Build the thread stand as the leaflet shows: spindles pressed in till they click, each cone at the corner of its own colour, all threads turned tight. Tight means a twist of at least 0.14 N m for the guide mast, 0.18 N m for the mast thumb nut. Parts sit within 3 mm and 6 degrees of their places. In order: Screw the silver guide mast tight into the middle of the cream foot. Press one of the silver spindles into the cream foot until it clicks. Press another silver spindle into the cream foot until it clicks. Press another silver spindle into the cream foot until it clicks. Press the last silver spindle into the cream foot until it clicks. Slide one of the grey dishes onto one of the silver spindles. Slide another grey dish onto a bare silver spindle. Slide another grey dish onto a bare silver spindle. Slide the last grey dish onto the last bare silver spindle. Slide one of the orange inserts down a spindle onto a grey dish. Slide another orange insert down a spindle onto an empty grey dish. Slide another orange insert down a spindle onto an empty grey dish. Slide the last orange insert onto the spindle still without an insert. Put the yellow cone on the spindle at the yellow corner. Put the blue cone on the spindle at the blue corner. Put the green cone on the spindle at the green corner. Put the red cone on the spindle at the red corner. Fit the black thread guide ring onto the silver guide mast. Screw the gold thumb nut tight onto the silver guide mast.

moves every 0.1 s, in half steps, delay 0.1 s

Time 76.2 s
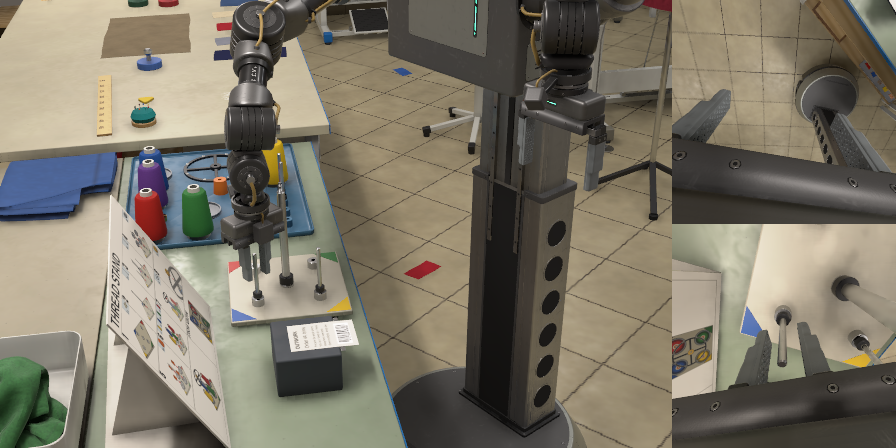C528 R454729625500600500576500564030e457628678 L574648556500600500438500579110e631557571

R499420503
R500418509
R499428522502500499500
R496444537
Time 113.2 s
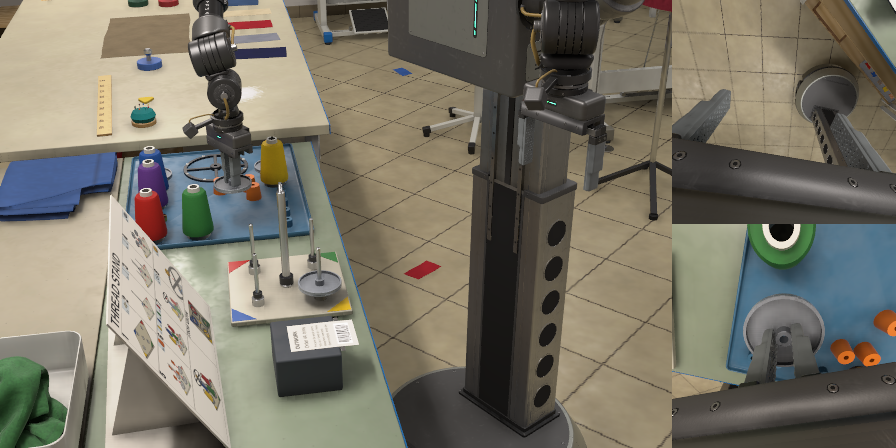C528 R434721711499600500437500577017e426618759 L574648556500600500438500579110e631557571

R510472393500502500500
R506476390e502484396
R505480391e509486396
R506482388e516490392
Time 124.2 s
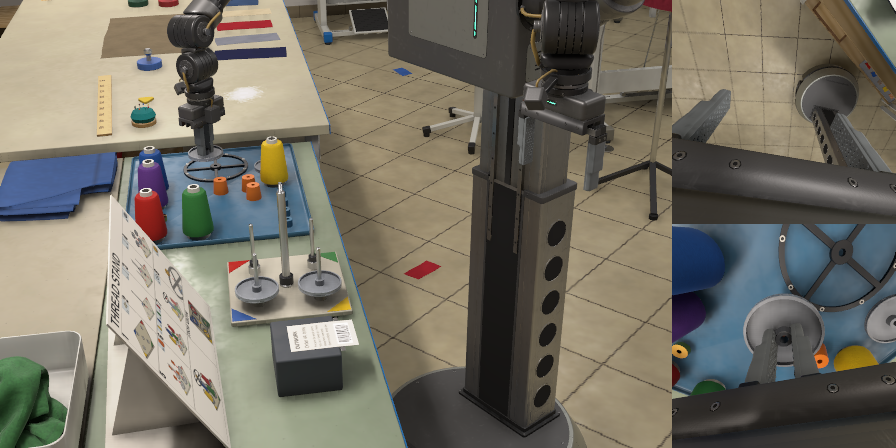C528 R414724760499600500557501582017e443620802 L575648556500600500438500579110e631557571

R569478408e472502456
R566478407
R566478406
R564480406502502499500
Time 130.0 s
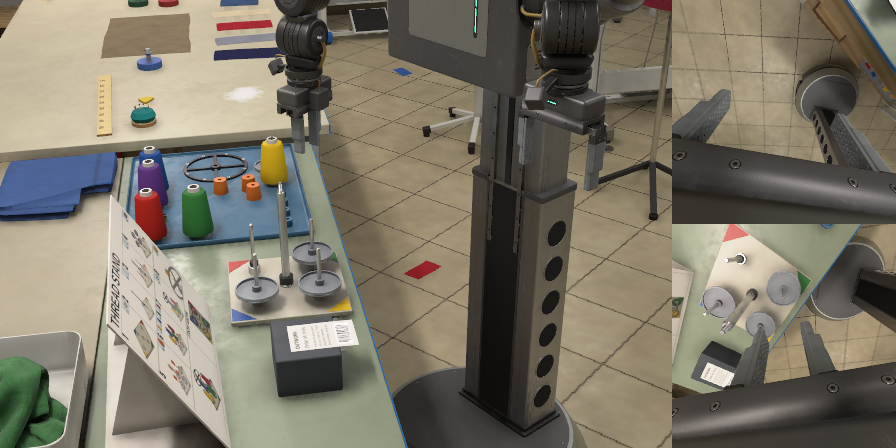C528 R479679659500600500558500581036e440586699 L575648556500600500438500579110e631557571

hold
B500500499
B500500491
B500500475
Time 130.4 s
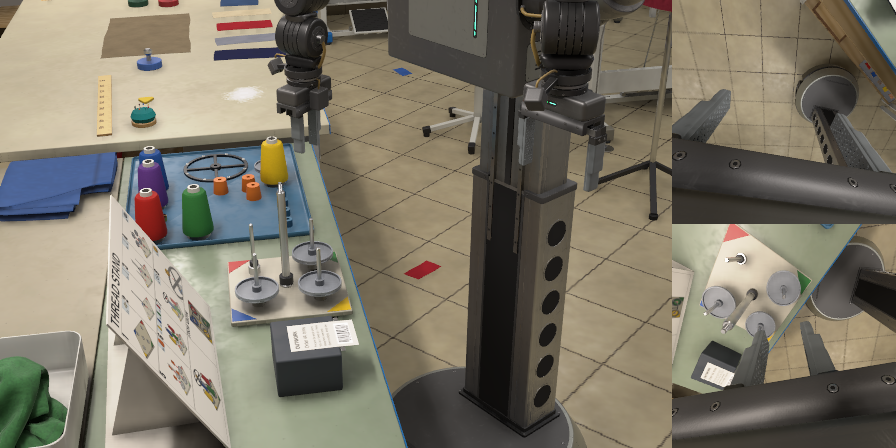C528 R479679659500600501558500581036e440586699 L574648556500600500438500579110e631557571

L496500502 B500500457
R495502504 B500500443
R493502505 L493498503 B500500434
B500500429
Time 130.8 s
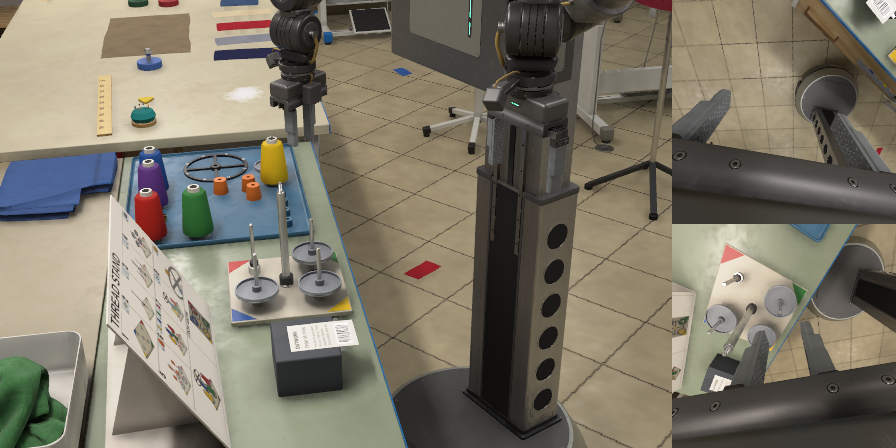C528 R475679669500600501567500575036e440586713 L559648556500600500447500585110e616557566

L499498503 B500500432
R503498501 B500500439
B500500450
B500500467
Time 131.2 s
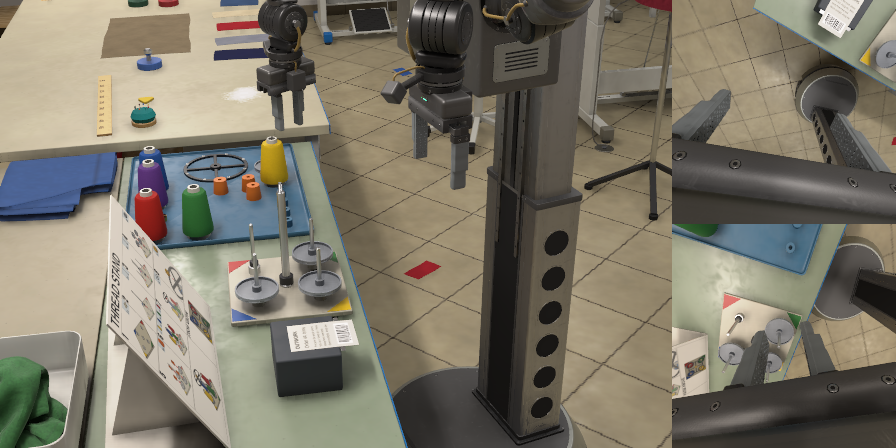C528 R469679690500600500580500560036e444586739 L529648563500600500464500593110e588557560

R501500497 L504500498 B500500484
R502500495 L505500498
hold
hold
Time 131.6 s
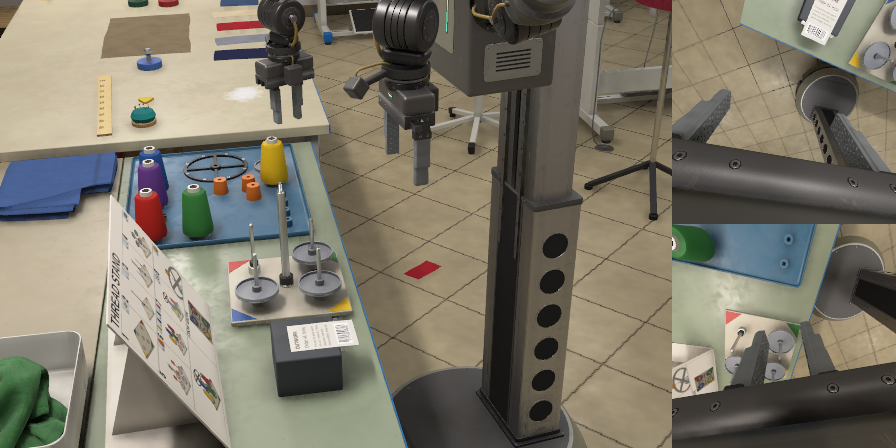C528 R468679696500600500583500555036e447586747 L520648566500600500470500596110e579557560

L500500500
hold
hold
hold
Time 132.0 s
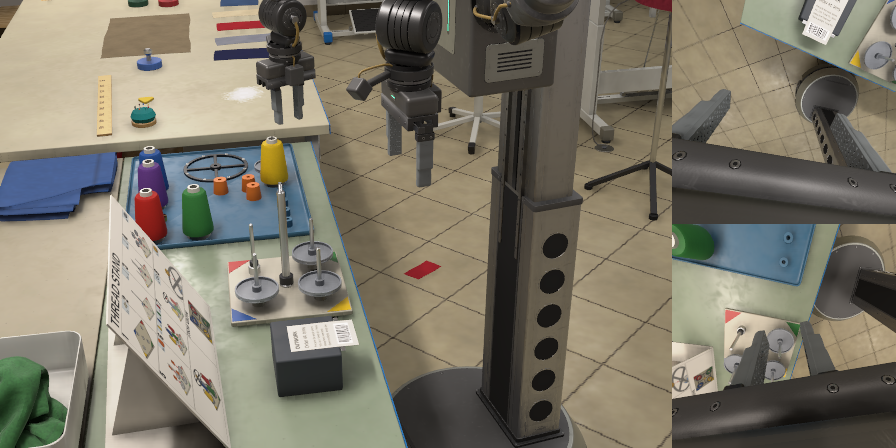C528 R468679695500600501583500555036e447586747 L521648565500600500470500595110e579557560

hold
R496512521
R488524547
R478534575
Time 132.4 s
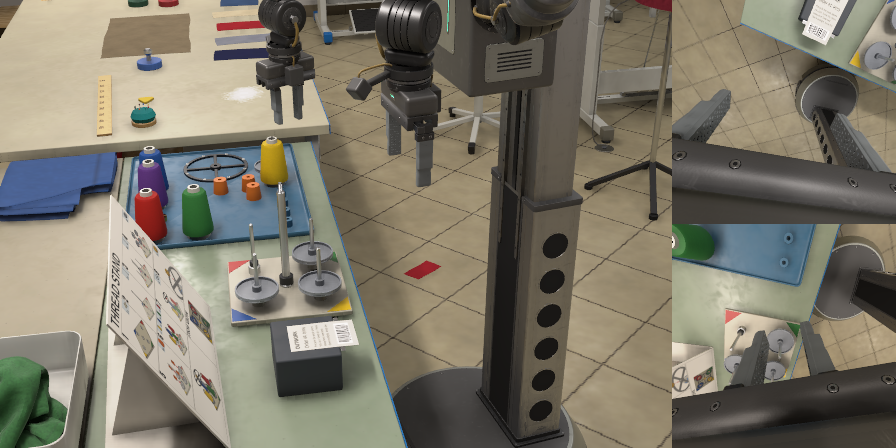C528 R468679697500600501583500555036e446586748 L521648565500600500470500595110e579557560

R474540595
R473540602
R474538601500498500500e499524601
R473536597
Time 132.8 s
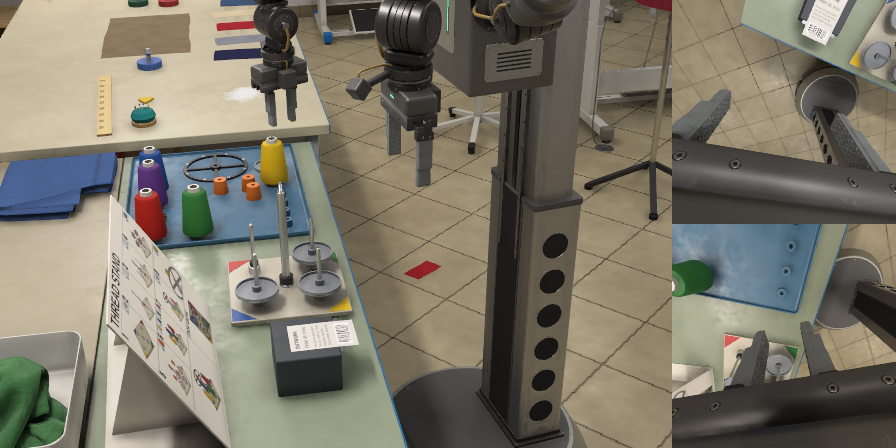C528 R463687714500600500583500555036e443593765 L521648565500600500470500595110e579557560

R474536599
R474536599
R473536602
R475538603
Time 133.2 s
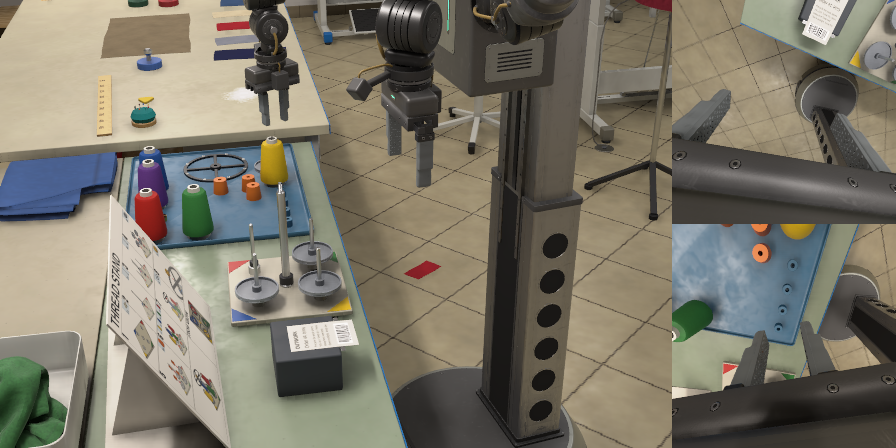C528 R457695734500600500583500556036e446599787 L521648565500600500470500595110e579557560

R477540602e539526603
R480542598e543526593
R483544599500498500500e547524586
R485548596
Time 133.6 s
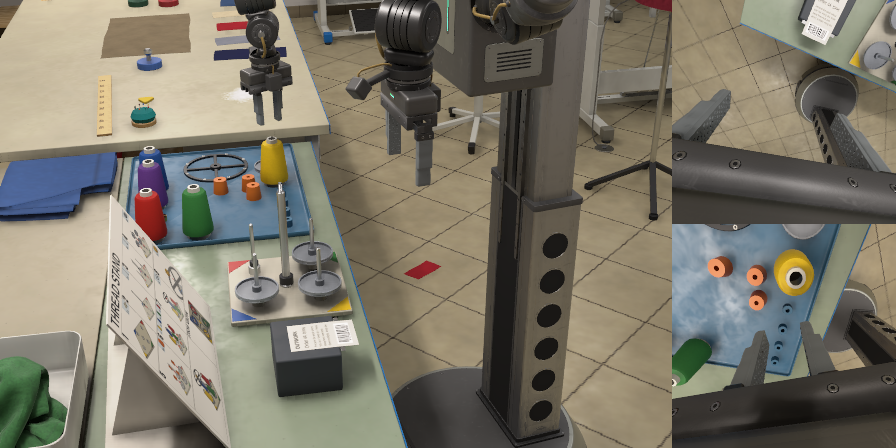C528 R453702753500600500583500556036e454604808 L521648565500600500470500595110e579557560

R485552594
R489560590
R490560577e542538551
R495562563e533538536
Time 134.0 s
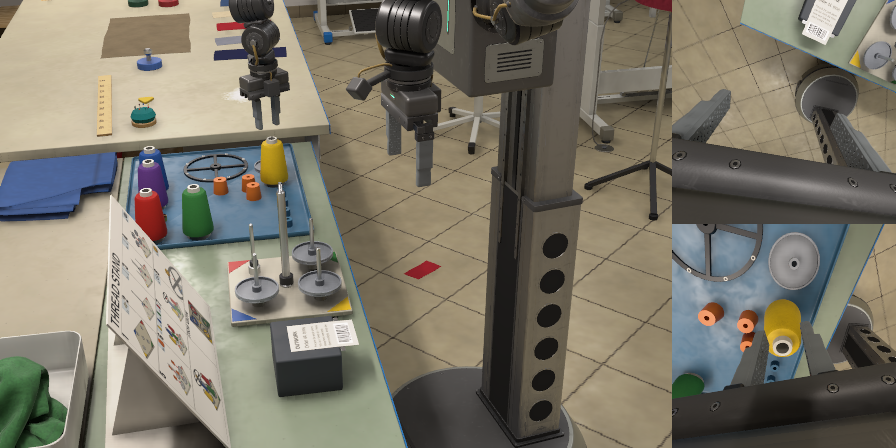C528 R450714775501600500582499557036e463611823 L521648565500600500470500595110e579557560

R498564549e523534523
R498568536501498502500
R499572527
R498562516
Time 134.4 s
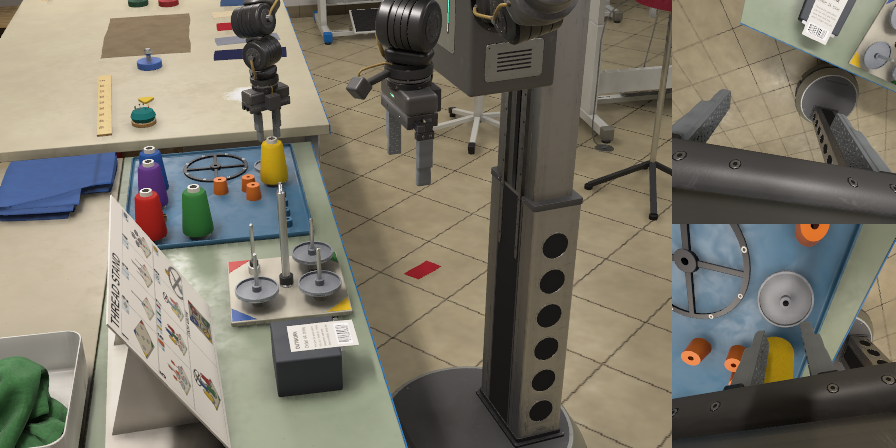C528 R449727786501600500582500557036e468618828 L521648565500600500470500595110e579557560

R499546507
R500524500
R500508500
hold
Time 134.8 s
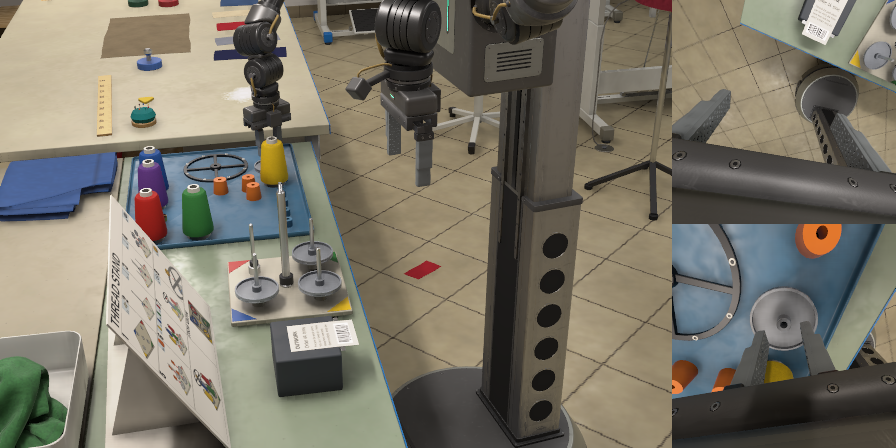C528 R448738788500600500582500558036e468624826 L521648565500600500470500595110e579557560

hold
R500514500
R500530500
R500536500
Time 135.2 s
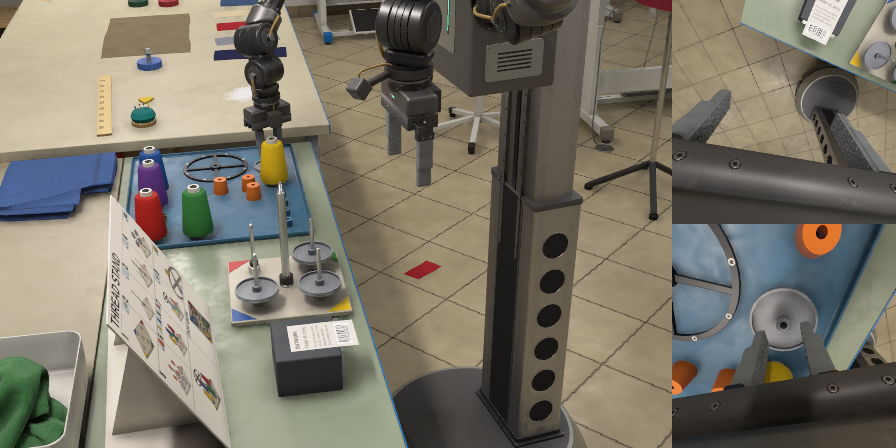C528 R448739788500600500582500557036e468624826 L521648565500600500470500595110e579557560

R500530500
R499520498
R500512500
hold
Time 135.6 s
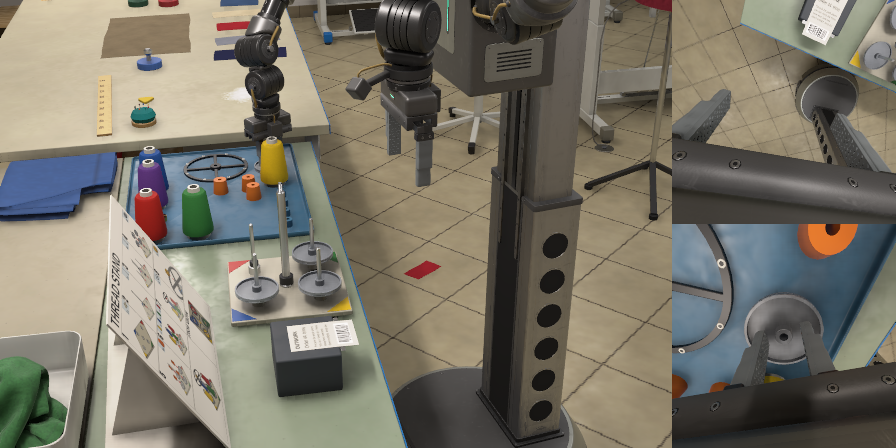C528 R448745788500600500582500558036e467628824 L521648565500600500470500595110e579557560

hold
hold
R500500500500500500464
hold
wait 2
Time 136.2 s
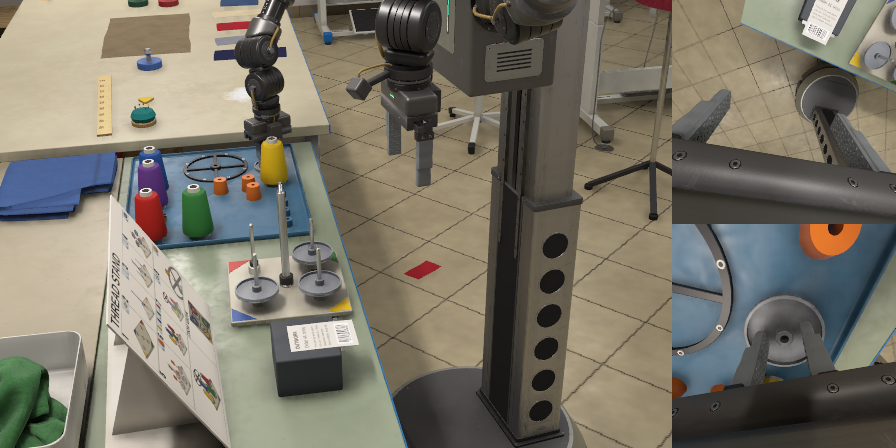C528 R448746788500600500582500557034e467629824 L521648565500600500470500595110e579557560

hold
hold
R502484499
R502456499
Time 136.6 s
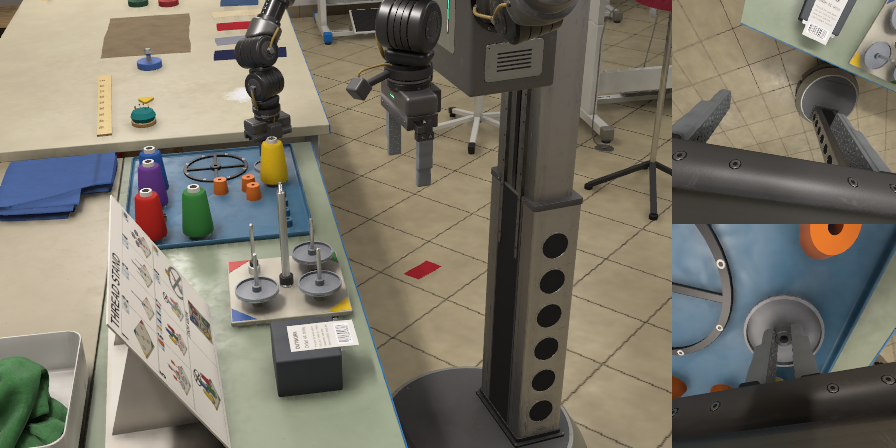C528 R448746788500600500582500557017e467629824 L521648565500600500470500595110e579557560

R498424496e508450523
R497400493
R496392486
R495396478
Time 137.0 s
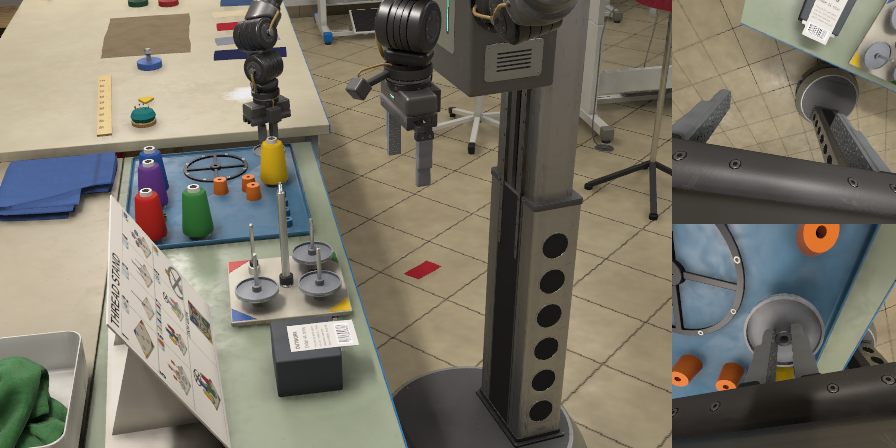C528 R448732787499600500582500557017e468620828 L521648565500600500470500595110e579557560

R492412466
R486428454
R487448436
R486462414e447478440
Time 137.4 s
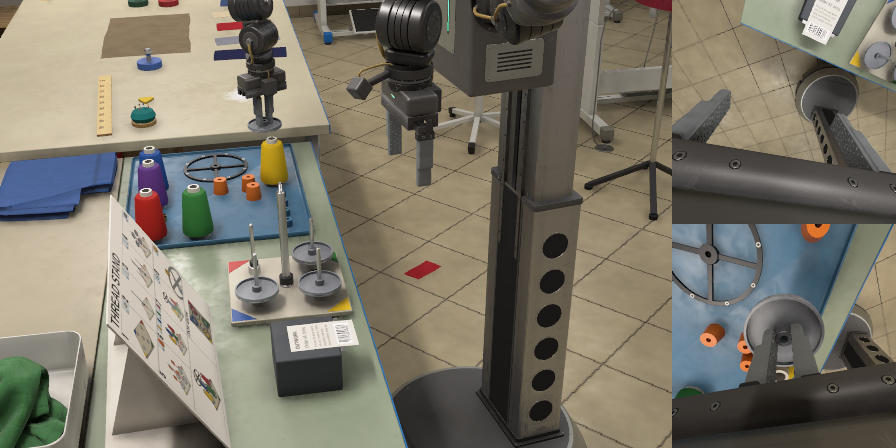C528 R447713781500600500582500557017e468612828 L521648565500600500470500595110e579557560

R490476397e436484419
R497484388e437492407
R503488383e441498401
R506490379e444498393
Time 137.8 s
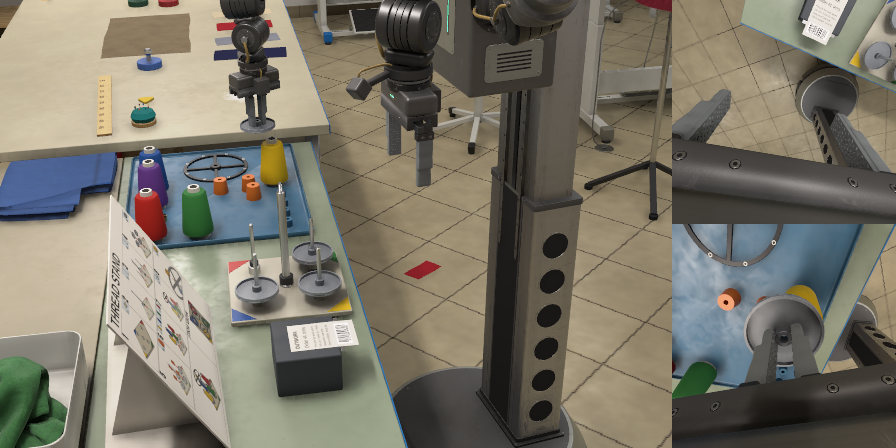C528 R445708761500600501582500557017e456609813 L521648565500600500470500595110e579557560

R508496383e452500390
R509498382
R509498380
R509500380
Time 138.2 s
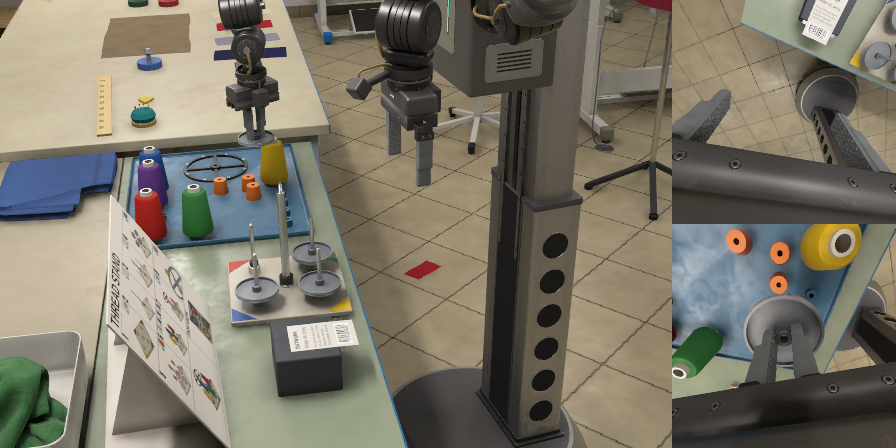C528 R446706740500600501582500557017e446609790 L521648565500600500470500595110e579557560

R509502380
R507504381498500501500
R505506382e498508387
R505506382e505506382
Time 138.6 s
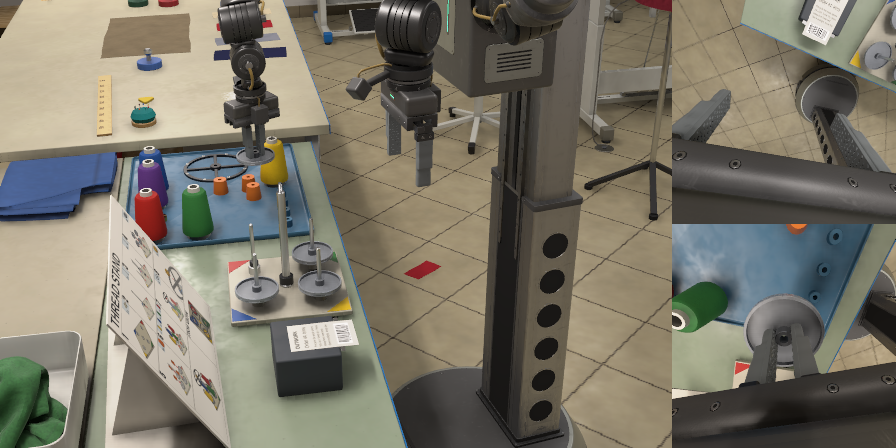C528 R448707712500600501582500557017e442612766 L521648565500600500470500595110e579557560

R505506382e513508385
R505508382e521514388
R503510383e528512389
R503512383e537510390
